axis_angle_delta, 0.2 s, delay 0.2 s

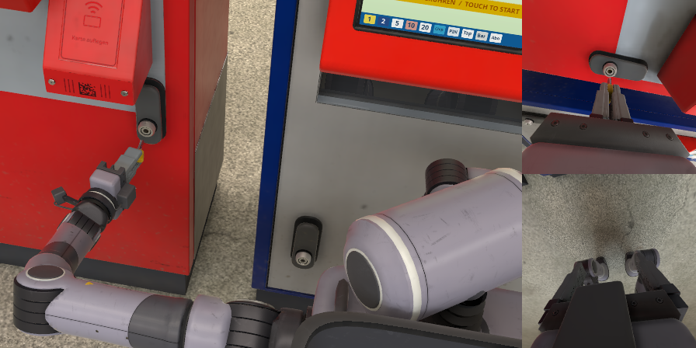R 341 2 646, 0 0 -100, 0 -100 0, 94. L 525 551 610, 98 -19 -2, 2 1 100, 9. Camera -577 186 1750, 70 7 -71, 17 -98 6

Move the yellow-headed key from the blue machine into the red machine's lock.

right position: 0.0 0.0 0.0
left position: 0.5 0.1 0.0; rotation: 0.00 0.82 0.57 0.1; gripper: 0.0
